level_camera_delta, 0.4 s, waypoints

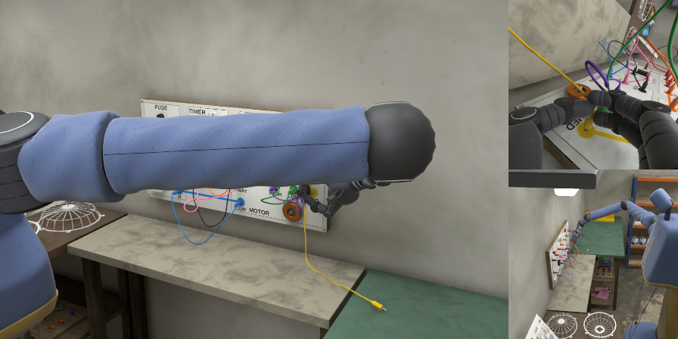R 139 498 1340, -64 49 59, -53 -84 12, 0, tips 0 -11 159, 15 2 160, -15 10 161. Base. Camera 1526, 0 29 96, 100 1 0

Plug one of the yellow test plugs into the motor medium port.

R511496511500500500500t500521484i500484488m500479486 B500500499
